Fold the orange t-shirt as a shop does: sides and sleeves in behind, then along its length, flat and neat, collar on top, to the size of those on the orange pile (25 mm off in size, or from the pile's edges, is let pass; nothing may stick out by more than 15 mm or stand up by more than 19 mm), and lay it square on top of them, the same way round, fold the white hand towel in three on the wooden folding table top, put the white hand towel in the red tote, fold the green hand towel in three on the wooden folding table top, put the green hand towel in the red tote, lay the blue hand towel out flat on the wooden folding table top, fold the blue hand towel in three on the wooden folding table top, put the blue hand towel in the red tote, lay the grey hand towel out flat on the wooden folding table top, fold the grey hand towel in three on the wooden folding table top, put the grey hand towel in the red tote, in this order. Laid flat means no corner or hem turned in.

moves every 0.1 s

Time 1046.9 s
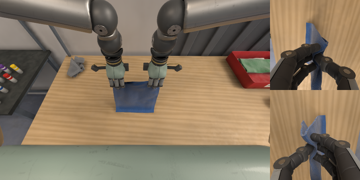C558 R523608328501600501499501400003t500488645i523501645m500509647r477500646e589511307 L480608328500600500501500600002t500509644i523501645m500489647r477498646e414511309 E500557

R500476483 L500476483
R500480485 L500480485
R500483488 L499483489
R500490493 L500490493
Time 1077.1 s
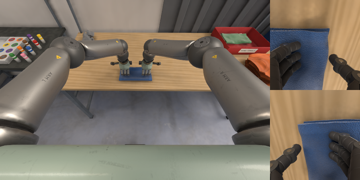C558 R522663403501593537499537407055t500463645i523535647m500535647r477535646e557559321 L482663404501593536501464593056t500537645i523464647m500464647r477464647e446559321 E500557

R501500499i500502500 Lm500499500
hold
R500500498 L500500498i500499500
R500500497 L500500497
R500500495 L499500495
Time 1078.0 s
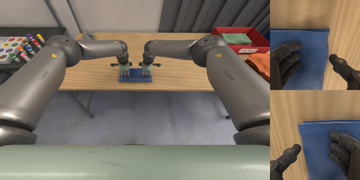C558 R522664400501593536499536407055t500463645i523535646m500535646r477535647e560558321 L482663400501593536501464593055t500537645i523464646m500464646r477464647e442558322 E500557

R500499485 L499500485r500499500
R500500484 L499500484m500498500
R500500483i500503500m500502500 L499500482
R500500482r500502500 L500500481
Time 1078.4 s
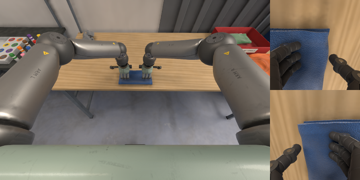C558 R522664394501593537499537407055t500463645i523535646m500535646r477535647e565556321 L482664395501593536501464593055t500537645i523464646m500464646r477465646e437556322 E500557

R500500480 L500500481
R500500480 L500500480
R500500481m500501501r500502500 L499500480
R499500481i500502501 L499500481
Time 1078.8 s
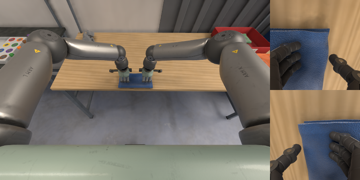C558 R522664385501593537499537407056t500463645i523536646m500536646r477535647e570554321 L482664386501593536501464593056t500537645i523464646m500464646r477465646e432554322 E500557

R500500481 L499500482i500498501
R500500482r500503500 L500500482r500498500
R500501483 L500500483
R500501485 L500501484
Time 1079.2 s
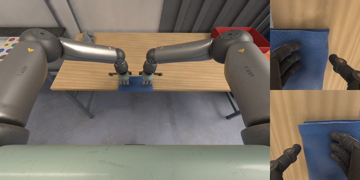C558 R522664379501593537499537407056t500463645i523536647m500536647r477536646e574553320 L481664380501593536501464593056t500537645i523464647m500464646r477464646e428553321 E500557

R500500486r500502500 L500501486
R500500488 L499500488
R500501490 L499500490
R500501492 L499501492m500498501
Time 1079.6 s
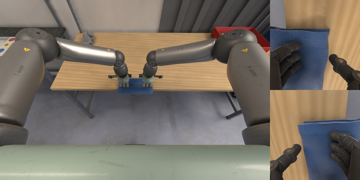C558 R522664374501593537499537407056t500463645i523536647m500536647r477536646e575553320 L481664374501593536501464593056t500537645i523465647m500464646r477464646e426552321 E500557

R500500494 L500501495
L500500497
Li500497500
Rr500501501 L500500498
hold
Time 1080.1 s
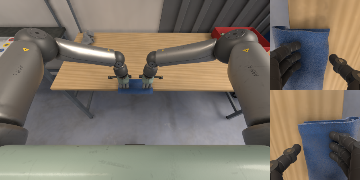C558 R522664372501593536499537407056t500463645i523536647m500536647r477536647e576553320 L481664373501593536501464593056t500537645i523464647m500464647r477464646e426552321 E500557

Rm500501500
Lr500499501
Lm500499500
Rr500501500
R500498498 L500499499501500500500
R500492497501500501500 L500492497502500500500
R500486496504500501500i500502500 L500486495504500500500
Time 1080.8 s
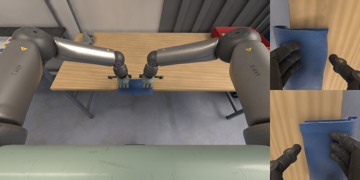C558 R522662372500593537499537407056t500463645i523537647m500536647r477536647e577552320 L481662372501593538501462593056t500537645i523463647m500464647r477464647e425551321 E500557

R500482495508500500500 L500483494508500500500i500499500r500499500
R500482494511501500500i500499500m500499500r500499500 L500483494511499500500i500501500m500501500r500500499
R500486493513501500500 L500486493514499500500i500502500
R499489492515500500500 L500489492515500501500r500501500
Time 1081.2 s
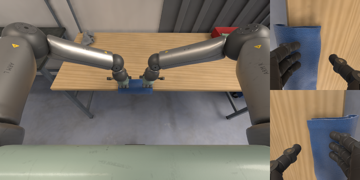C558 R522655370500585553498553415056t500463645i523537647m500536647r477536647e580549319 L481655370500585553501447585056t500537645i523463647m500464647r477464646e422548321 E500557

R500491492515500499500 L500491492515500500500
R500493492515500499500 L500492492516500500500
R500494491516500500500 L499495491516500500500e506505500
R500496490516500500500 L500496490515500500500
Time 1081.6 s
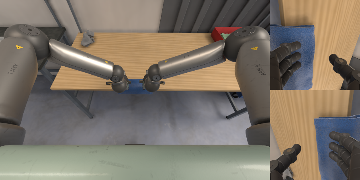C558 R522652367501572569499569428056t500463645i523536647m500536647r477536647e581550319 L481652368501572570501430572056t500537645i523464647m500464647r477464647e423549321 E500557

R500498488516500500500e491512501 L500498489515500500500
R500500487515500500500e490515502 L500500487516500500500
R499501486515501500500e490523501 L499501486516500500500
R500502485516501500500e492528499 L500501484515500500500
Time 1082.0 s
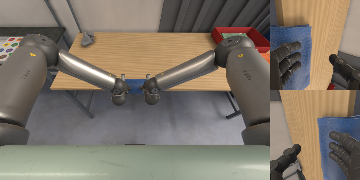C558 R521652362501553585499585447055t500463645i523536647m500535647r477536647e578558319 L481652363501552586501414552056t500537645i523464647m500464647r477464647e425557321 E500557

R499502482516500500500 L500502482515500500500
R500503478515500499500 L500503478515500500500
R500502475513500499500 L500502476513500500500
R500502475509500500500 L500502475510500500500
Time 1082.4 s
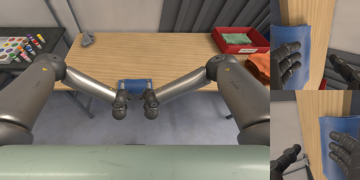C558 R521653353501534594499594466055t500463645i523536647m500535647r477536647e577572317 L481653353501534594501406534056t500537645i523464647m500464647r477464647e425572318 E500557

R500502476505500500500 L500502476
R500501480 L500501480
R500500489 L500500489
L500500497
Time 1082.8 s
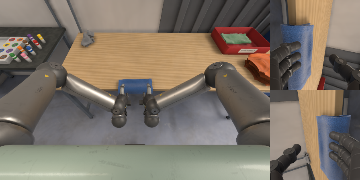C558 R521653347501532595499595468055t500463645i523536647m500535647r477536647e579579315 L481654347501532595501405532056t500537645i523464647m500464647r477464647e423579316 E500557

hold
hold
hold
Lt500505500i500503500m500503500r500503500
Lt500510500i500503501m500503501r500503501
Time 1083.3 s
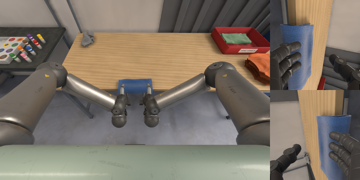C558 R521653347501532595499595468055t500463645i523536647m500535647r477536647e579579314 L481654347501532595501405532056t500538645i523464647m500464647r477465647e423579315 E500557

Lt500505501
Lt500504501i500503501m500503501r500503501
Lt500502501i500503501m500503501r500503501
Lt500503501i500503501m500503501r500503501
Lt500503501i500503501m500504501r500504501
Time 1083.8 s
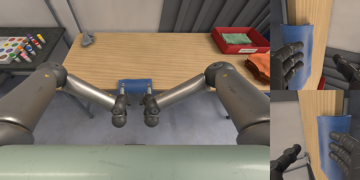C558 R521653347501532595499595468055t500463645i523536647m500535647r477536647e579579314 L481654347501532595501405532059t500546646i523469649m500470649r477470649e423579315 E500557

Lt500503500i500504500m500504500r500504500
Lt500503501i500505500m500505500r500505500
Lt500503501i500505500m500505500r500505500
Lt500503501i500505500m500505500r500505500
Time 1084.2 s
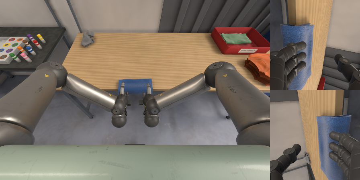C558 R521653347501532595499595468055t500463645i523536647m500535647r477536647e579579314 L481654347501532595501405532057t500549647i523474649m500474649r477474649e423579315 E500557

Lt500504500i500505499m500505499r500505499
Rt500490500i500494500m500495500r500494500 Lt500504500i500505499m500505499r500505499
Ri500497501m500497501r500497501 Lt500504500i500505499m500505499r500505499
Rt500494500i500497501m500497501r500497501 Lt500503500i500504500m500504500r500504500
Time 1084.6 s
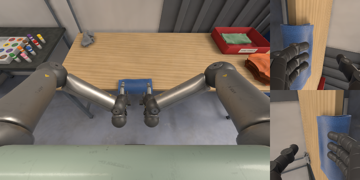C558 R521653347501532595499595468058t500457645i523533647m500533647r477532647e579579314 L481654347501532595501405532056t500553647i523480648m500480648r477480648e423579315 E500557

Rt500497501i500497501m500497501r500497501 Lt500503500i500504500m500504500r500504500
Ri500497501m500497501r500497501 Lt500503500i500504500m500504500r500504500
Rt500498501i500497501m500497501r500497501 Lt500503500i500505499m500505499r500505499
Rt500498501i500496501m500497501r500496501 Lt500503500i500505499m500505499r500505499
